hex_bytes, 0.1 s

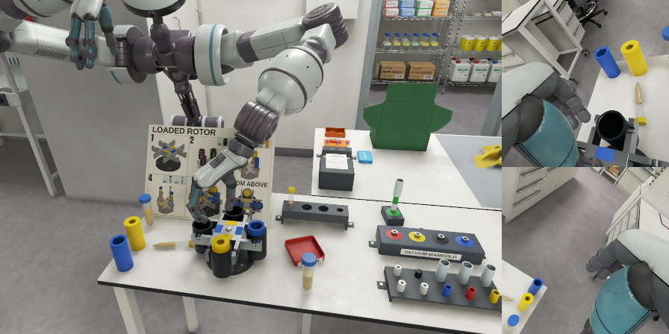R -395 180 921, 0 100 0, -15 0 -99, 119, tips 21 -14 152, 30 130 154, 6 130 155. L -107 534 721, 0 100 -1, 88 1 47, 53, tips 21 -21 153, 29 -94 155, 6 -95 155. Base. Camera 698, -1 50 87, 100 3 0

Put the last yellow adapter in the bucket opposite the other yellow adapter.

8008008008008008000008008008008008008008008008008A070E7FF7FC80D8748CB800800800800800800800800800800800800
